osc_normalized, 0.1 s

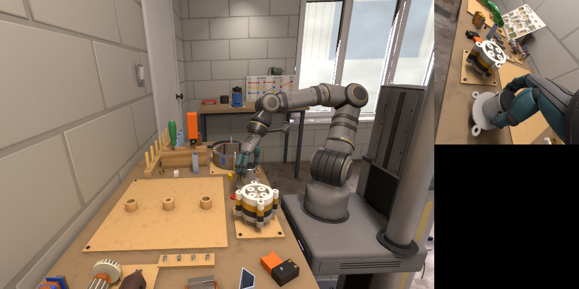R 317 7 82, 0 0 -100, 71 70 0, 53, tips 13 6 105, 20 72 106, 5 72 105. Base. Camera 418 614 383, -1 -94 -33, -100 2 -3

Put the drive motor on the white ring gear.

[0.000, 0.000, 0.000, 0.000, 0.000, 0.000, -0.18, -0.001, 0.017, 0.000, 0.000, -0.015, 0.000, 0.000, -0.015, 0.000, 0.000, 0.000, 0.000]
